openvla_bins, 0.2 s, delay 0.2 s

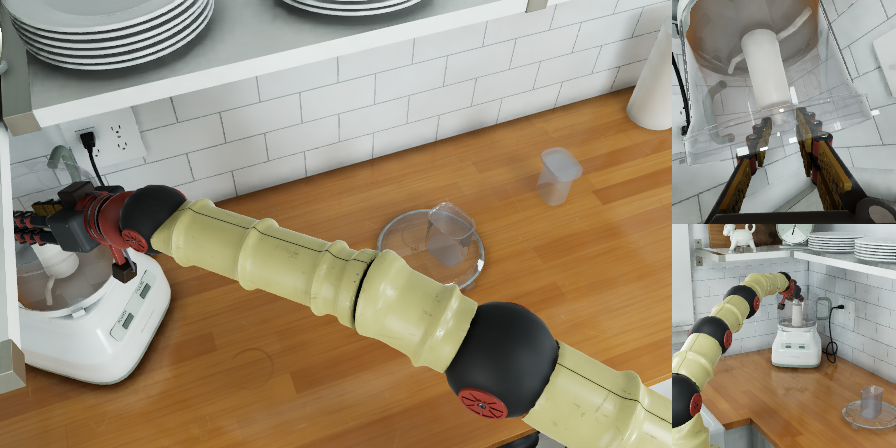R -436 -10 909, -81 -2 58, -50 53 -68, 34. Camera 992, -2 -63 -78

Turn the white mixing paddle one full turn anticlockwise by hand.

128 128 128 128 128 128 65
